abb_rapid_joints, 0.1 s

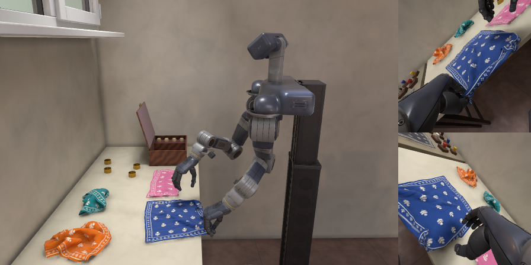R joints 19 29 -72 106 14 -79 26, 404 52 892, 0 0 -100, 81 59 0, 50, tips 15 14 125, 21 79 125, 4 79 125, -12 80 121, -27 82 109. L joints 84 -40 -13 128 30 -79 -77, 257 281 829, 4 0 -100, -100 -2 -4, 0, tips 17 -49 122, 23 -55 127, 5 -40 121, -12 -47 122, -28 -49 109. Torso joints 613. Base. Camera 165 1309 1542, 13 -95 -29, -99 -14 0
T_ROB_R: MoveAbsJ [18.7,28.9,-71.7,105.8,13.6,-79.0,25.5], vmax, fine, tool0;
T_ROB_R: g_MoveTo 49.9;
T_ROB_R: Set_thumb [14.7,14.5,124.6];
T_ROB_R: Set_index [21.3,79.3,125.2];
T_ROB_R: Set_middle [4.0,79.5,125.4];
T_ROB_R: Set_ring [-12.3,80.0,121.4];
T_ROB_R: Set_little [-27.4,81.8,108.9];
T_ROB_L: MoveAbsJ [84.2,-39.9,-12.9,128.5,29.7,-78.6,-76.8], vmax, fine, tool0;
T_ROB_L: g_MoveTo 0.0;
T_ROB_L: Set_thumb [16.6,-49.3,121.7];
T_ROB_L: Set_index [23.3,-55.3,127.1];
T_ROB_L: Set_middle [4.9,-40.2,121.4];
T_ROB_L: Set_ring [-12.4,-47.4,121.9];
T_ROB_L: Set_little [-27.7,-49.3,108.8];
Set_torso [613.0];
Set_base [0.0,0.0,0.0];

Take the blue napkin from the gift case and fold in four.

T_ROB_R: MoveAbsJ [15.5,29.3,-69.7,104.2,9.9,-80.6,31.6], vmax, fine, tool0;
T_ROB_R: g_MoveTo 50.5;
T_ROB_R: Set_thumb [14.9,13.8,124.5];
T_ROB_R: Set_index [21.3,79.5,125.9];
T_ROB_R: Set_middle [4.0,79.8,125.4];
T_ROB_R: Set_ring [-12.3,80.2,121.4];
T_ROB_R: Set_little [-27.4,82.0,108.9];
T_ROB_L: Set_thumb [20.3,-79.9,102.6];
T_ROB_L: Set_index [17.7,-25.6,112.8];
T_ROB_L: Set_middle [4.9,-36.6,118.7];
T_ROB_L: Set_ring [-12.4,-47.4,122.0];
T_ROB_L: Set_little [-27.5,-49.2,108.7];
